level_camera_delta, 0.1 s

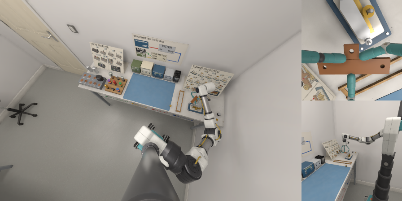R 474 1025 398, 0 100 0, -98 0 -19, 31, tips 0 -17 165, 19 9 166, -24 13 167. Base. Camera 1104, 0 93 36, 100 0 0

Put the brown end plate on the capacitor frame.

R515500474499551500485t500503498i489500495m513494495 B500500500
